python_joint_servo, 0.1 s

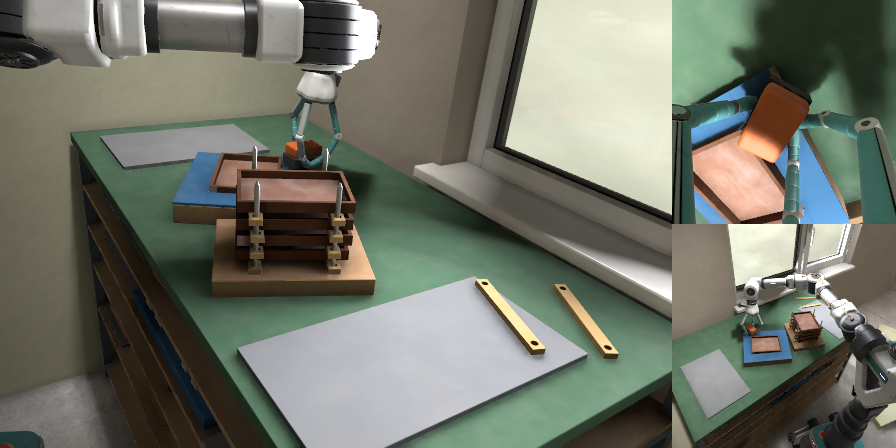R joints 65 92 -67 77 -82 82 -42, 436 -627 856, 5 9 -99, -89 -44 -9, 37, tips 0 -40 199, 6 17 194, -5 17 194. Torso joints 296. Base. Camera -738 -484 1290, 88 -17 -44, -15 -99 8
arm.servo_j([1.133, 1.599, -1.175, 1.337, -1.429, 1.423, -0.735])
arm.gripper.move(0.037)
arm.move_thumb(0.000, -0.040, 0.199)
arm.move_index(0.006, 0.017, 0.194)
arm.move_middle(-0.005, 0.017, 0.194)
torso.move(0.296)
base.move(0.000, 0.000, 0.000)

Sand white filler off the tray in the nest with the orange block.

arm.servo_j([1.102, 1.677, -1.195, 1.421, -1.393, 1.375, -0.730])
arm.gripper.move(0.022)
arm.move_thumb(0.000, -0.004, 0.189)
arm.move_index(-0.006, -0.004, 0.186)
arm.move_middle(0.005, -0.005, 0.186)
base.move(0.000, 0.000, -0.001)
